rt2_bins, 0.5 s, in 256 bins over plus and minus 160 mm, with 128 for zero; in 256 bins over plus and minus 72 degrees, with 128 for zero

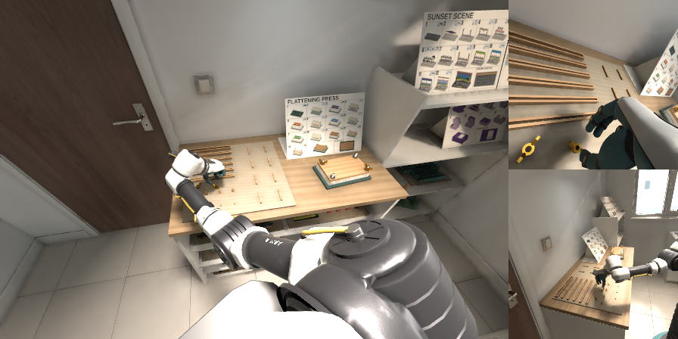R 587 -275 71, -1 0 -100, 33 -94 0, 26, tips 15 27 125, 23 67 125, 6 68 125, -10 40 66, -22 39 59. Base. Head -40 46. Camera 57 -55 707, 53 -44 -72, -64 -77 0

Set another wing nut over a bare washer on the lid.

0 120 120 119 129 127 125 186 128 128 128 128 128 128 128 128 128 128 128 128 128 128 128 128 128 128 128 128
